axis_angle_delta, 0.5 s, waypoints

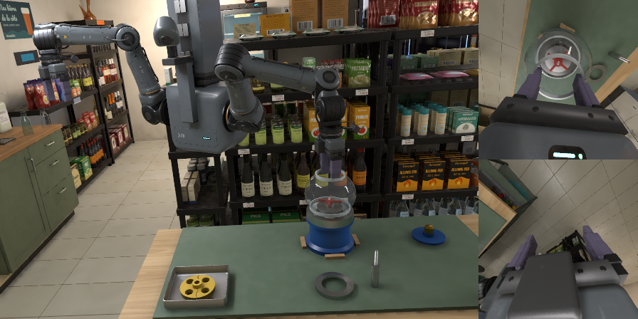R 428 -345 509, 0 0 -100, 0 -100 0, 94. L 211 621 261, 0 0 -100, 74 68 -1, 62. Base. Camera 1256 967 716, -79 -51 -34, -52 85 -7

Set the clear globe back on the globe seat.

right position: 0.0 0.0 0.0
left position: 0.0 0.0 -1.2; gripper: 6.7
base: 0.0 0.0 0.0
